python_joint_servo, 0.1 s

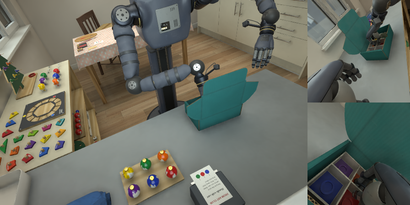R joints 36 13 -65 101 3 -86 61, 498 16 789, 4 -2 -100, 100 8 4, 0, tips 15 39 124, 23 53 125, 7 50 125, -10 43 56, -22 42 51. L joints 27 91 -48 119 112 -30 -43, 424 313 906, 11 -14 -98, -63 76 -17, 50, tips 15 -14 124, 22 -80 125, 4 -79 125, -13 -80 121, -28 -82 109. Torso joints 686. Base. Camera 997 -373 1410, -74 17 -65, 36 92 -17
right.servo_j([0.624, 0.234, -1.139, 1.761, 0.054, -1.497, 1.072])
right.gripper.move(0.000)
right.move_thumb(0.015, 0.039, 0.124)
right.move_index(0.023, 0.053, 0.125)
right.move_middle(0.007, 0.050, 0.125)
right.move_ring(-0.010, 0.043, 0.056)
right.move_little(-0.022, 0.042, 0.051)
left.servo_j([0.464, 1.590, -0.837, 2.072, 1.953, -0.518, -0.743])
left.gripper.move(0.050)
left.move_thumb(0.015, -0.014, 0.124)
left.move_index(0.022, -0.080, 0.125)
left.move_middle(0.004, -0.079, 0.125)
left.move_ring(-0.013, -0.080, 0.121)
left.move_little(-0.028, -0.082, 0.109)
torso.move(0.686)
base.move(0.000, 0.000, 0.000)

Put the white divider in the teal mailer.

right.servo_j([0.625, 0.235, -1.137, 1.763, 0.055, -1.499, 1.071])
right.move_thumb(0.012, 0.058, 0.116)
right.move_index(0.021, 0.044, 0.121)
right.move_middle(0.005, 0.040, 0.120)
right.move_little(-0.021, 0.041, 0.051)
left.move_index(0.021, -0.080, 0.125)
